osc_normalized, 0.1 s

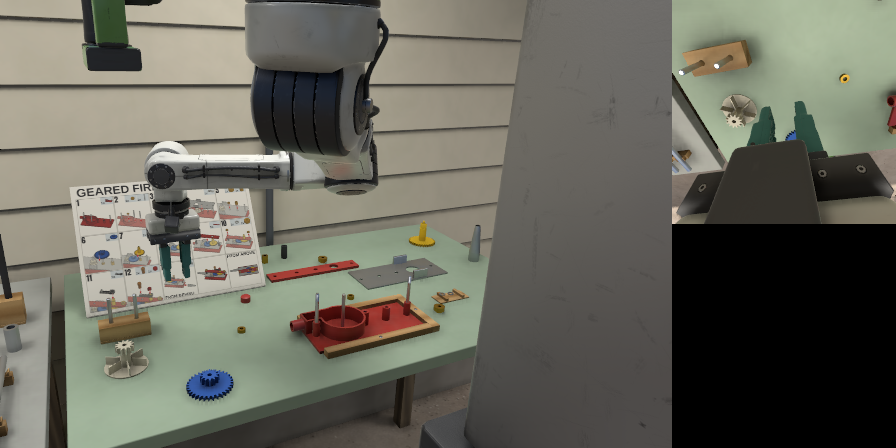R 789 84 154, -1 0 -100, 2 -100 0, 26. Base. Camera -208 242 609, 84 -43 -33, -45 -89 4

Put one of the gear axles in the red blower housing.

[0.052, 0.132, -0.027, 0.000, 0.000, 0.000, 0.44, 0.000, 0.000, 0.000]
